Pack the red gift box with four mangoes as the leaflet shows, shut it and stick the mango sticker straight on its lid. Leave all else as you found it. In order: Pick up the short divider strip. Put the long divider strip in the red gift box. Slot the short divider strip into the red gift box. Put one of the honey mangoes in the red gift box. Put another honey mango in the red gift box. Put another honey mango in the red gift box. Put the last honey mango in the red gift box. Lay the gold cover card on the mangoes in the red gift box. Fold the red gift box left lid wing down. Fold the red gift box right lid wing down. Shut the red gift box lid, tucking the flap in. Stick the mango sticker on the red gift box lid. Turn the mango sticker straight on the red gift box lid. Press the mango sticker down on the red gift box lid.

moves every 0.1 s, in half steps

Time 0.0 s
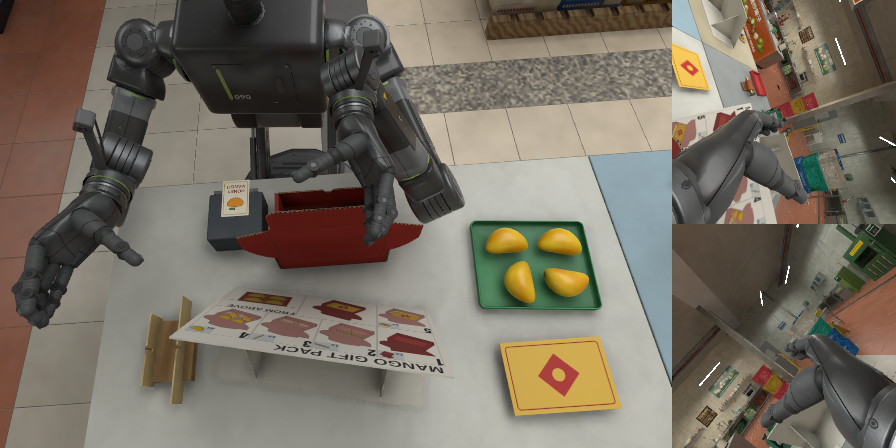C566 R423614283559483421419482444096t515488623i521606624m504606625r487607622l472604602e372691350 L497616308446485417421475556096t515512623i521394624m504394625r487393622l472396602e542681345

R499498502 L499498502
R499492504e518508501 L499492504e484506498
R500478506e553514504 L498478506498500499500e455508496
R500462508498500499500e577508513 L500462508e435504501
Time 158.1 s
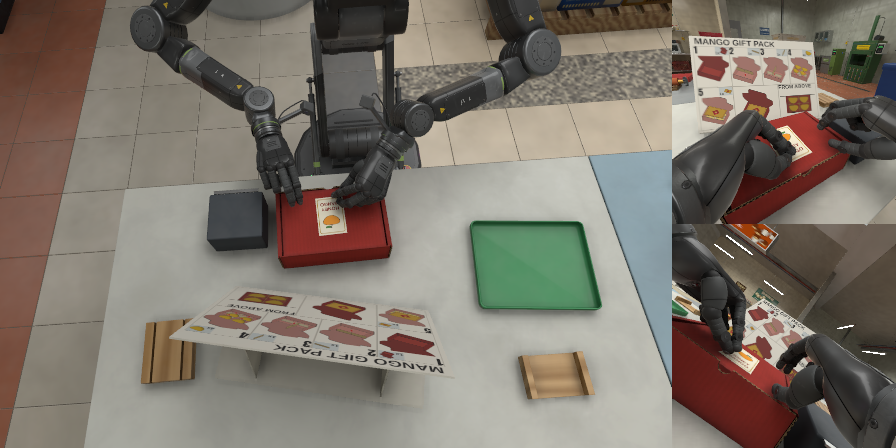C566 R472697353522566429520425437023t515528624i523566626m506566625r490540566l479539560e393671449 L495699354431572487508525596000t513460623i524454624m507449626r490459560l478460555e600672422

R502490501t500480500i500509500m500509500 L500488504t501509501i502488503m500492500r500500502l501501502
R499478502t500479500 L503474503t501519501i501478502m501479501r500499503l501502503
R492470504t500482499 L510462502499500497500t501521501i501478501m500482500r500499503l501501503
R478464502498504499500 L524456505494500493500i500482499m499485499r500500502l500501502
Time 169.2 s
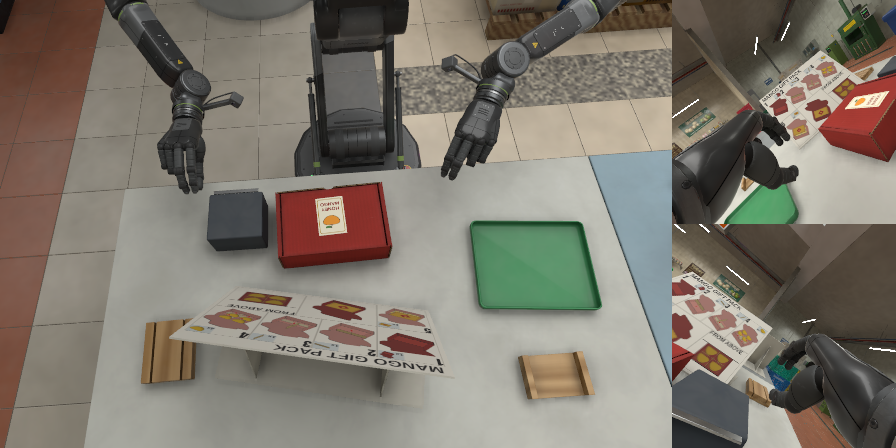C566 R423682353505557418504418443040t515520624i523574626m506574626r490541566l479539559e376642463 L553681360474582448537558573040t515481625i523426625m507426626r490460566l478461559e638648448

hold
hold
hold
hold
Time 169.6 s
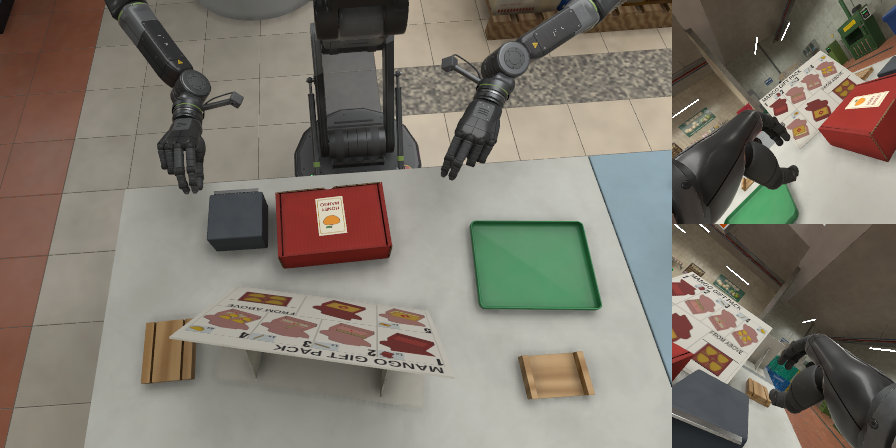C566 R423682353505557418504418443040t515520624i523574626m506574626r490541566l479539559e376642463 L553681360474582448537558573040t515481625i523426625m507426626r490460566l478461559e638648448

done
